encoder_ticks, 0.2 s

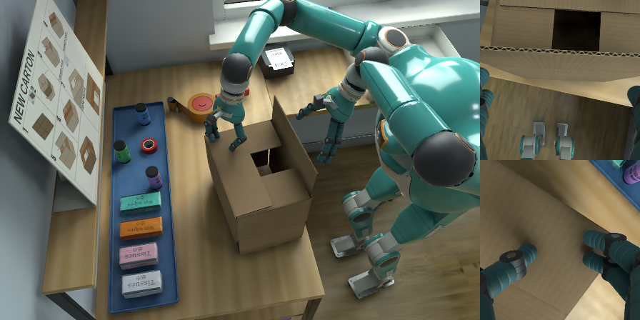R joints 122 62 -82 88 -80 80 -73, 597 -147 252, 22 11 -97, 58 -81 5, 43, tips 0 -30 145, 12 30 147, -12 30 146. L joints 151 43 -84 118 -80 85 17, 393 -31 329, 49 0 -87, 1 -100 1, 126, tips 0 75 145, 12 -74 147, -12 -74 147. Torso joints 410. Base. Camera 756 544 1144, -17 -56 -81, -95 31 -2
3438,2756,1121,3051,1138,2964,1222,43,0,-30,145,12,30,147,-12,30,146,3769,2538,1097,3385,1143,3014,2242,126,0,75,145,12,-74,147,-12,-74,147,410,0,0,2048

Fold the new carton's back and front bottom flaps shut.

3433,2755,1115,3051,1133,2961,1222,44,0,-30,145,12,30,147,-12,32,147,3769,2537,1098,3380,1145,3015,2237,126,0,75,145,12,-74,147,-12,-73,146,410,0,0,2048
